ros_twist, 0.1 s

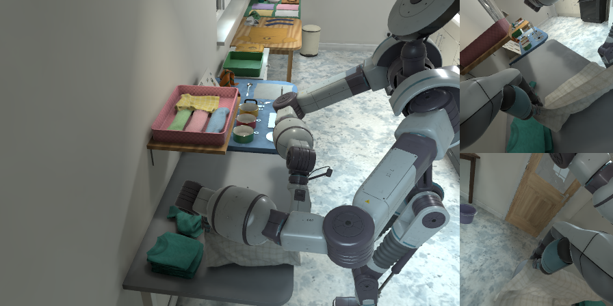R 381 328 938, 1 12 -99, 6 99 12, 0, tips 18 51 153, 31 63 155, 4 61 155. L 685 334 939, 0 0 -100, -4 100 0, 0, tips 19 -52 153, 31 -62 155, 4 -62 156. Base. Camera 456 1285 1892, 13 -82 -56, -99 -15 -1

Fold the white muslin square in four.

right_twist: {linear: {x: -0.001, y: 0.063, z: -0.074}, angular: {x: 0.07, y: -0.02, z: 0.00}}
right_gripper: {position: 0.000}
right_thumb: {thumb_x: 0.000, thumb_y: 0.000, thumb_z: 0.000}
right_index: {index_x: 0.000, index_y: 0.000, index_z: 0.000}
right_middle: {middle_x: 0.000, middle_y: 0.000, middle_z: 0.000}
left_twist: {linear: {x: -0.005, y: 0.066, z: -0.075}, angular: {x: 0.00, y: 0.00, z: 0.00}}
left_gripper: {position: 0.000}
left_thumb: {thumb_x: 0.000, thumb_y: 0.000, thumb_z: 0.000}
left_index: {index_x: 0.000, index_y: 0.000, index_z: 0.000}
left_middle: {middle_x: 0.000, middle_y: 0.000, middle_z: 0.000}
cmd_vel: {linear: {x: 0.000, y: 0.000}, angular: {z: 0.00}}
